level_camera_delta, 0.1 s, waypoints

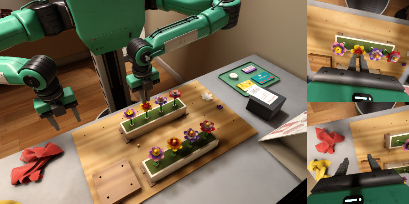R -314 505 429, 0 100 1, 87 0 49, 60. L -57 534 562, 0 100 0, 87 0 48, 11. Base. Camera 709, -3 70 71, 100 5 0

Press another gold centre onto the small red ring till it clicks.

R501500500500500500501 L501500500500500500489 B500500500
